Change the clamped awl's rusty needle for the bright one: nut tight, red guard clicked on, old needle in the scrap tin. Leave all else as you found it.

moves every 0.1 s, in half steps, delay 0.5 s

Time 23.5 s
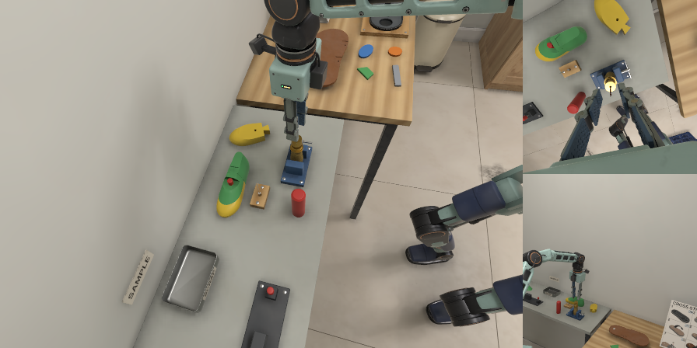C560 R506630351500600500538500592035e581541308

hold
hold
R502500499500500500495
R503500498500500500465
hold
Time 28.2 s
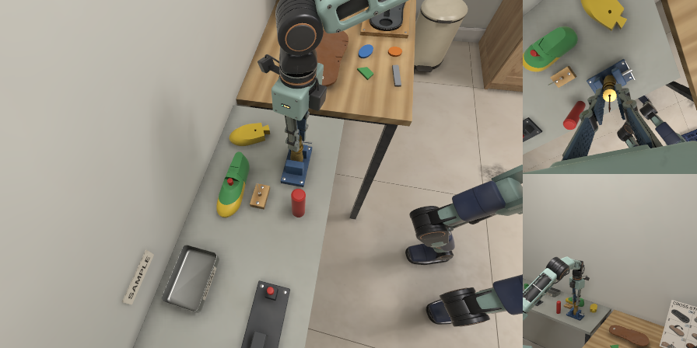C560 R507640350500600500539500592022e590543350

hold
hold
hold
R501500502500502500510
hold
R500500500500500500500
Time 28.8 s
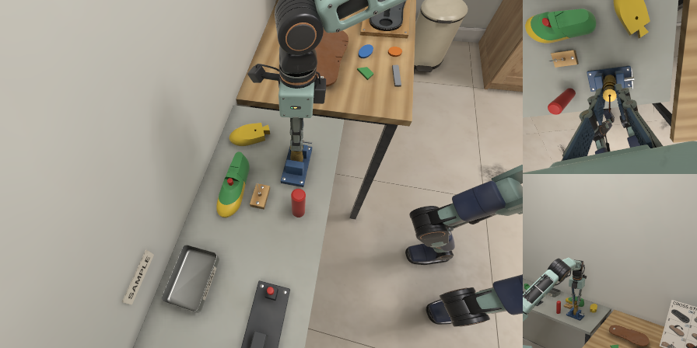C560 R507640350500600500511500599022e591544352

hold
R500500500500516500500
R501498502500560500500
R498498501500594500500
R498498501500608500500
R500500500500610500500
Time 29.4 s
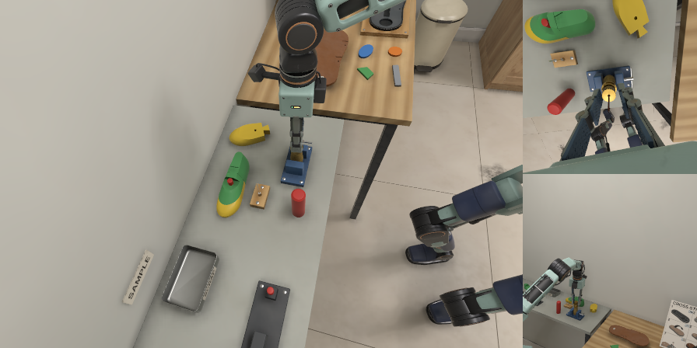C560 R507640351500600500512500599032e591544352

R500500500498608501500
R500498500500610503500
R500498500500612500500
R500500497500610500500
R500500500500608500500
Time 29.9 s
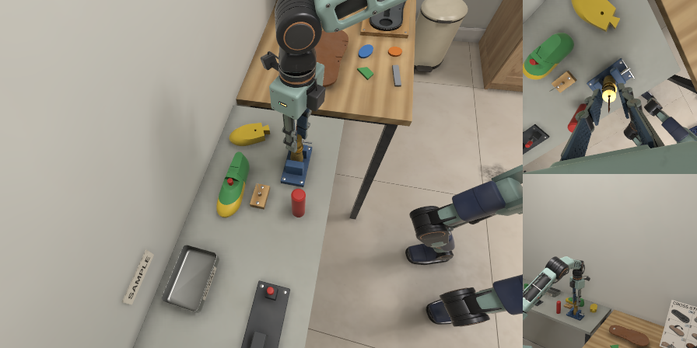C560 R507640351500600500566500575033e590542347

R500500500498608501500
R500500500498608501500
R500500500500608500500
R500500500500610500500
R499500498498610501500
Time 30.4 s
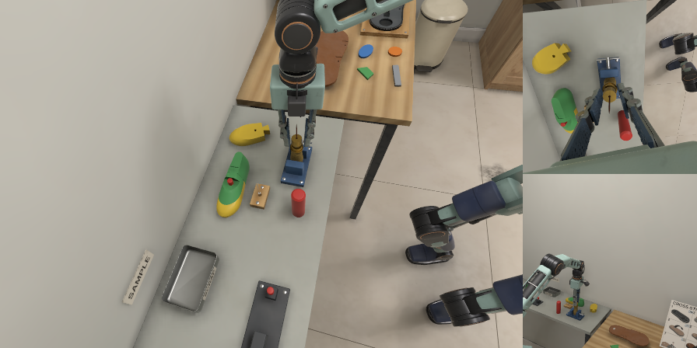C560 R507640351500600500598500482033e588539340

R500500500498610501500
R500500500500608500500
R500500500500608500500
R502500499498610501500
R502500499498610501500
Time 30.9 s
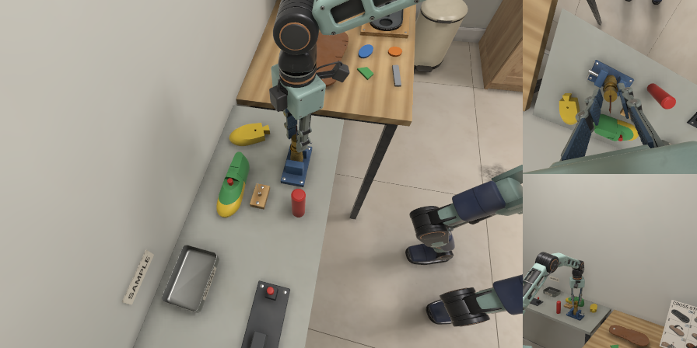C560 R507640351500600500537500407033e587538333

R500500500498610501500
R499502498500608500500
R500500500500608500500
R500500500500610500500
R500500500498610501500
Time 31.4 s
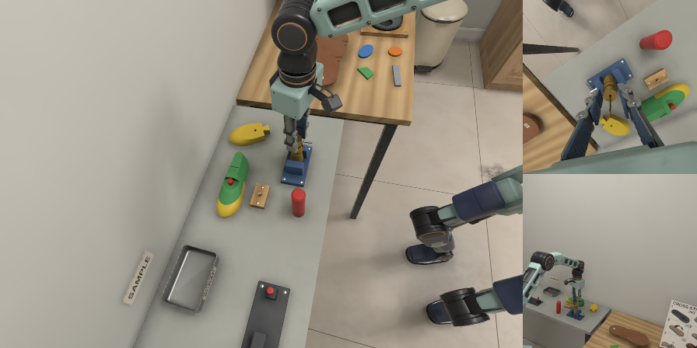C560 R507640351500600500440500420033e585538326

R499502498498608501500
R500500500500608500500
R500500500500610500500
R500500500500610500500
R502500499498610501500
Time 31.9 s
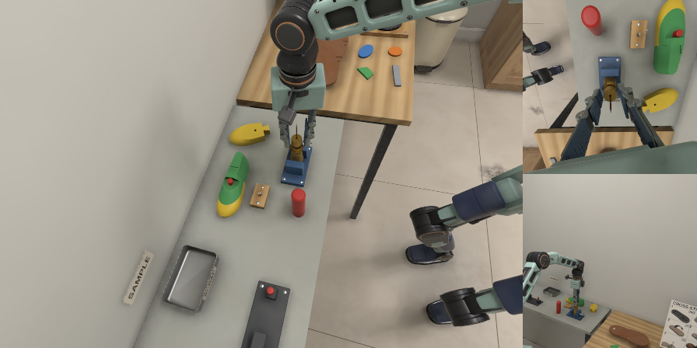C560 R507640351500600500401500511033e583539319

R502500499498608501500
R500502500500608500500
R499502498500592500500
R500500500500550500500
hold
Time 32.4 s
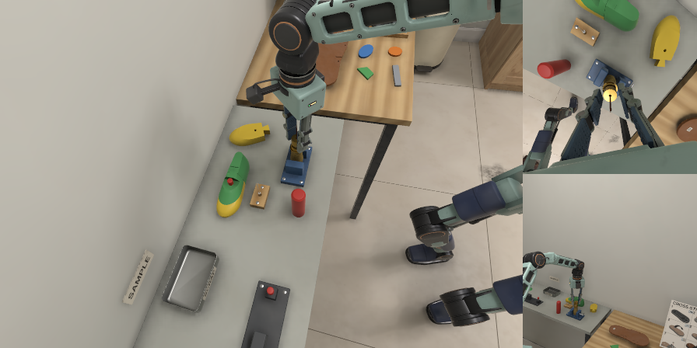C560 R507640351500600500458500591033e581541312

hold
hold
R500500500500500500467
hold
hold
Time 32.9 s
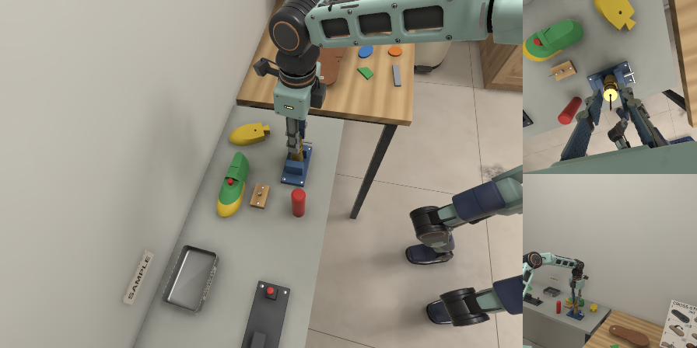C560 R507640351500600500538500592033e579544307

hold
hold
hold
R500500500500482500500
R500500500500440500500
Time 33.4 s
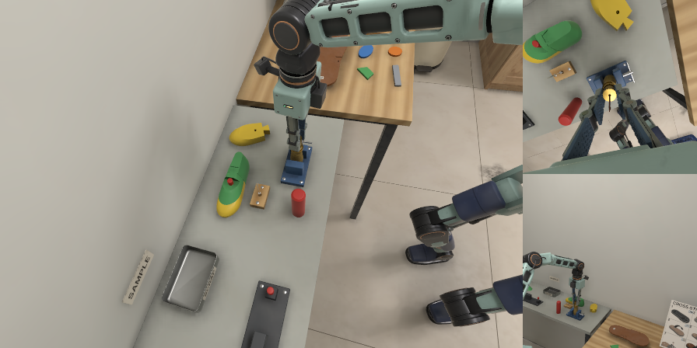C560 R507640351500600500539500592022e579544307

R500500500500406500500
R499500498502392499500
R499500498502390499500
R499500498500390500500
R499500498500390500500
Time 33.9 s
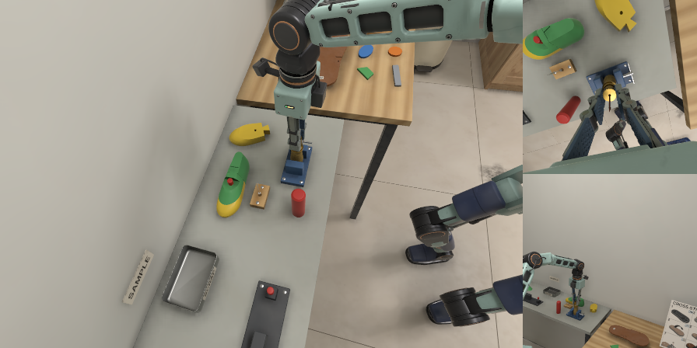C560 R507640351500600500529500596022e579544308

R499500498500390500500
R499500498500390500500
R500500497500390500500
R500498497500390500500
R500498497502392499500
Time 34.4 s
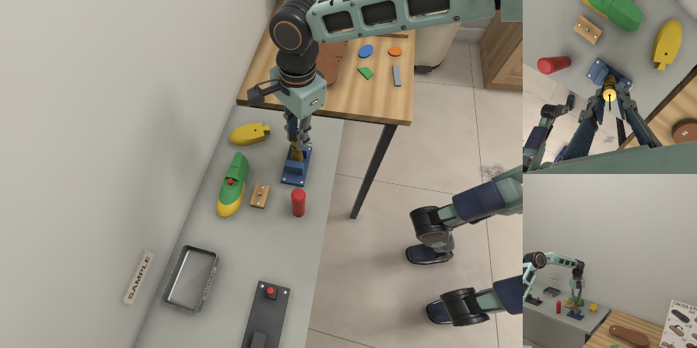C560 R507640351500600500435500576022e581541314

R500498497502390499500
R502498499500390500500
R502498499500390500500
R503498498500392500500
R504498499502392499500
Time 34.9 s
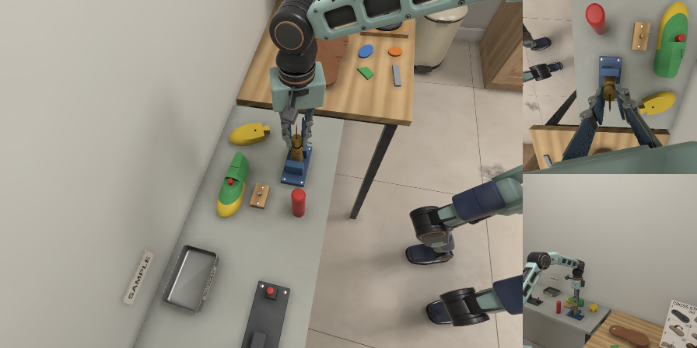C560 R506640351500600500401500484022e583539321

R503498500502390499500
R503498500502390499500
R503498500502392499500
R504498502502392499500
R504498502503392498500
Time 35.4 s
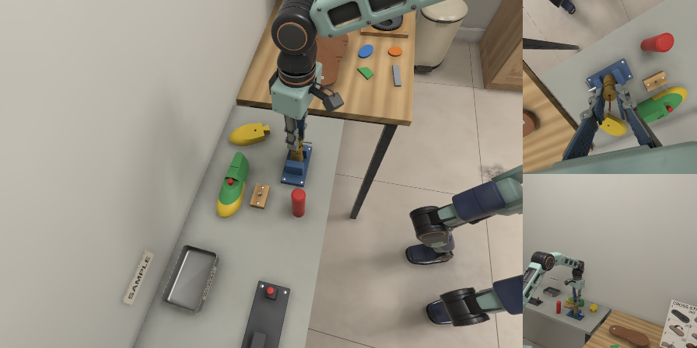C560 R506640351500600500463500407022e585538327

R502498503503390498500
R502498503502388499500e508506531
R502498503502390499500
R502498503502390499500
R501498504503392500500
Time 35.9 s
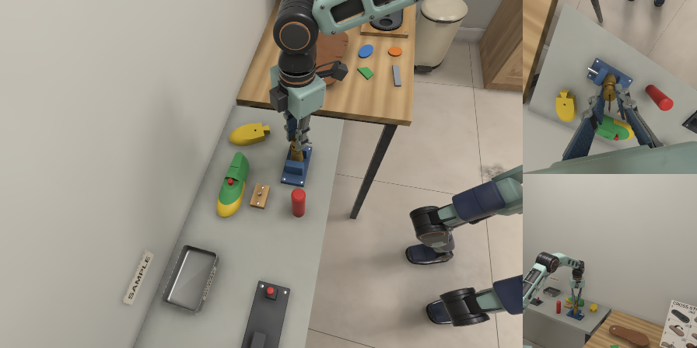C560 R506640350500600499559500420022e587538334

R501498504500392500500
R501498504502392499500
R501498504502390499500
R501498504500392500500
R501498504500392500500
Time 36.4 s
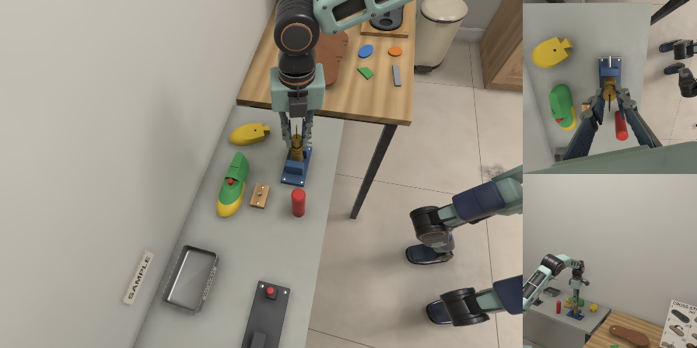C560 R507640350500600500599500510022e588539341

R501498504502406499500
R500498503502448499500
hold
R500498503501498502500
hold
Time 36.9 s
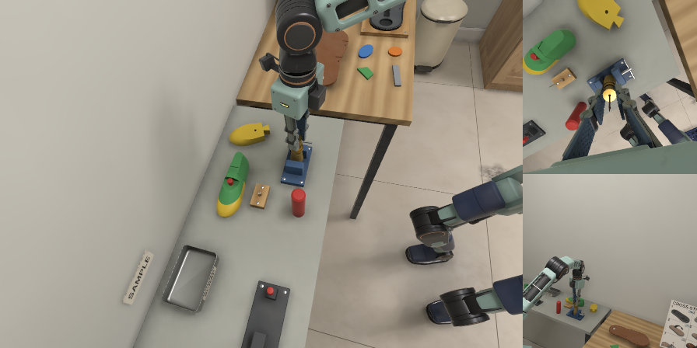C560 R507640350500600500544500590022e590542348

hold
R500498503500502500511
hold
hold
hold
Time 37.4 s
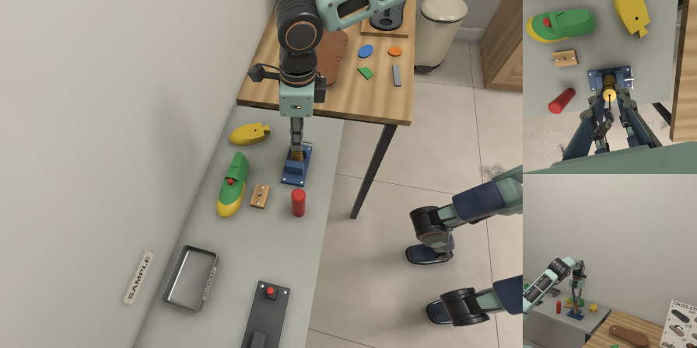C560 R507640350500600500511500599022e591543351

R500500500500518500500
R500500500500560500500
R499500498500594500500
R499500498500608500500
R500500500500610500500
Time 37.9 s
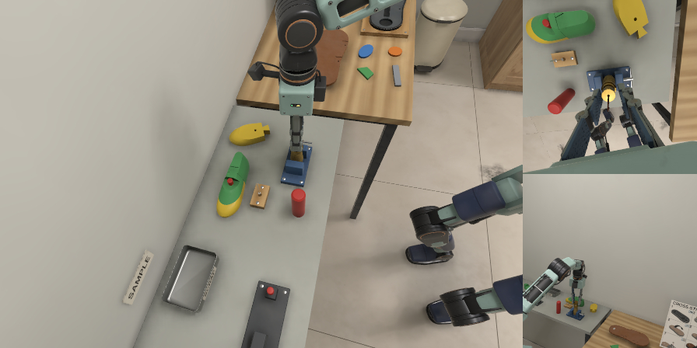C560 R507640351500600500512500599033e591543351

R500500500498610501500
R500500500498610501500
R500500500500608500500
R499500498500608500500
R499500498500610500500e496496481
